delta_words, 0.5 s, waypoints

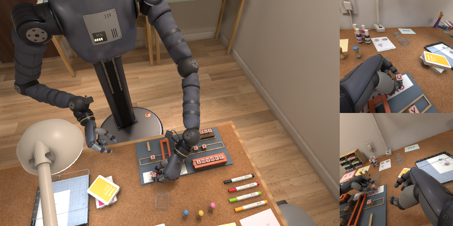R -231 687 358, 80 57 -17, -21 0 -98, 15, tips 15 26 124, 15 67 125, 6 43 74, -10 40 66, -21 39 60. L -58 771 268, -71 71 -2, -2 1 100, 4, tips 15 -33 124, 16 -60 125, 7 -43 69, -10 -40 61, -21 -40 55. Base. Camera 811, 0 79 61, 100 0 0

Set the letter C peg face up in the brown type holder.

R right 0 close 1t500500500i500500500m500500500r500500500l500501499 L right 18 up 31 away 21 ccw 11 tipright 1 close 4t501485495i502515495m500500495r500500497l500499497 B500500500
